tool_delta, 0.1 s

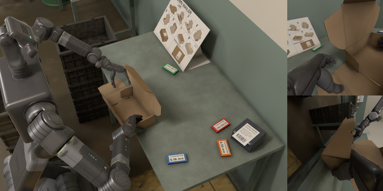R -53 1390 979, 68 68 26, -41 6 91, 25, tips 12 39 124, 20 81 126, 4 77 125, -12 75 121, -27 88 110. L -163 1376 1278, 20 89 -41, -98 14 -16, 73, tips 15 -3 125, 21 -90 126, 4 -90 125, -12 -91 122, -27 -91 108. Base. Camera 1415, -2 76 65, 100 3 0

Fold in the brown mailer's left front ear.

R505498505501499500485t503511496i500496500m500497500r500500500l500502499 L503513499501492496501t500500500i500501500m500500500r500500500l499499499 B500500500
